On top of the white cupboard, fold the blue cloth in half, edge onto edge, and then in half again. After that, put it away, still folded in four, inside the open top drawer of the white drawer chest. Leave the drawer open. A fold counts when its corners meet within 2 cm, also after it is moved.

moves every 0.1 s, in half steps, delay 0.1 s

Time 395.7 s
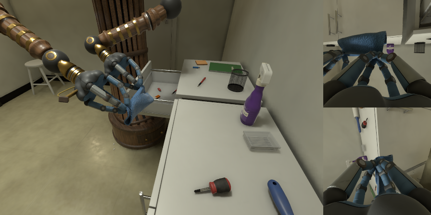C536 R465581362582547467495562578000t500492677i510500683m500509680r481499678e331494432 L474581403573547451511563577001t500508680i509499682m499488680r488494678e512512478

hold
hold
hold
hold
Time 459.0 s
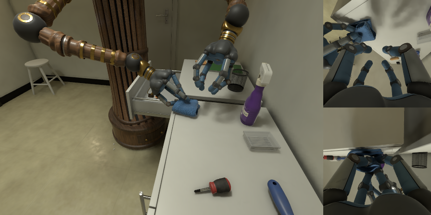C536 R527594396581545463558436550001t500478677i517495678m498498678r487497682e372526422 L544574383462579451589545502050t500535679i535500679m500465679r465500679e591494517

hold
hold
L500498503
R503492502497502495500
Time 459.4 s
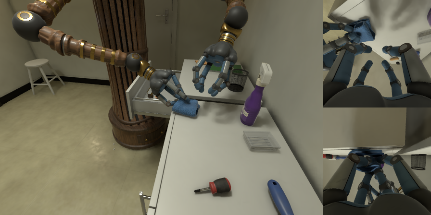C536 R527595396581546463559437551001t500478677i517495678m498498678r487497682e372525421 L544574382462578451590545502050t500535679i535500679m500465679r465500679e590495517

R505486504495504491500
R508486506496508492500
R513488506497512495500
R515494507498512499500
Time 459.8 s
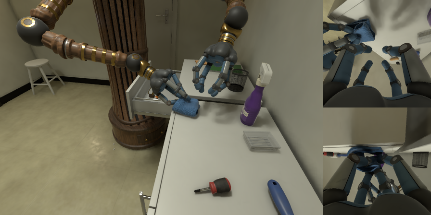C536 R528592396582541459557436550001t500478677i517495678m498498678r487497682e371531425 L544575382462578451590545502050t500535679i535500679m500465679r465500679e590495517

R512502507500510503500
R508508503502506504500
R503510502502502507500
R499508502502500507500
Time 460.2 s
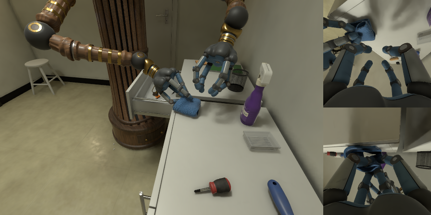C536 R530593397578542454561436546001t500478677i517495678m498498678r487497682e375534426 L544575382462578451590545502050t500535679i535500679m500465679r465500679e590495517

R499506502502498504500
hold
hold
hold
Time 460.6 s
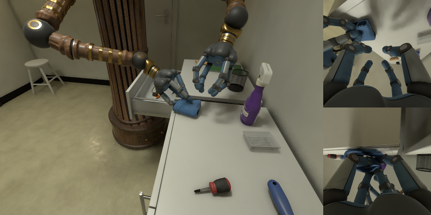C536 R530595396577545455563437545001t500478677i517495678m498498678r487497682e376532424 L544575382462578451590545502050t500535679i535500679m500465679r465500679e590495517

R500496503t500525484i463505472m502464471r546503463
R500494503t500513492i481505486m502486487r524503480
R500492503500500503500t500498499i504505498m502518499r492503496
R500492503502500504500t500492502i512505501m502530500r481503499
R500490503502500504500t500489504i512503501m502532499r483501498
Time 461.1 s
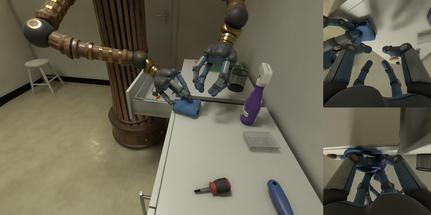C536 R530594396577546455564437545004t500479675i519498677m498503679r484499680e377531423 L544575382462578451590545502050t500535679i535500679m500465679r465500679e590495517

R499490502502500504500i510501502m502526500r489500500
R499492502502500504500t500498501i504500501m500509501r498500500
R500492500502500504500i500499500m500499501
R502494501t500505498i495499498m500497500r504500498
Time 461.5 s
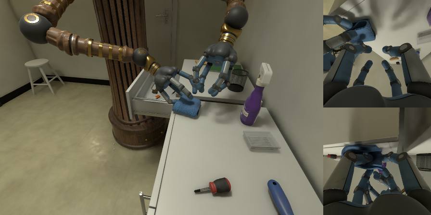C536 R530593397575549456566439544046t500469679i531501679m500534677r469500679e378526421 L544575382462578451590545502050t500535679i535500679m500465679r465500679e590495517

Rt500509496i489500495m500492496r510500495
Rt500510496i488500495m500490495r512500494
Rt500505498i493500497m500494497r507500497
Rt500501500i499500500m500499500r501500500
